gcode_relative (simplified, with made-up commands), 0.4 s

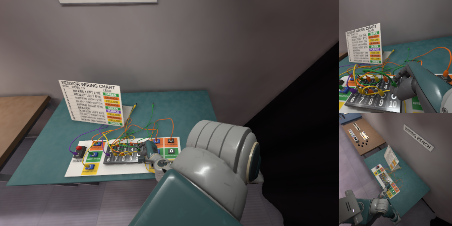R 352 -118 108, 66 38 -65, 51 -86 1, 3, tips 14 33 124, 16 57 126, 7 45 63, -10 44 55, -22 42 51. Base. Head -53 55. Camera 93 -61 751, 35 -46 -82, -80 -61 0

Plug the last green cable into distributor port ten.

G91 G1 X8.5 Y13.7 Z-17.1 A0.0 B0.0 C0.0 S0.0
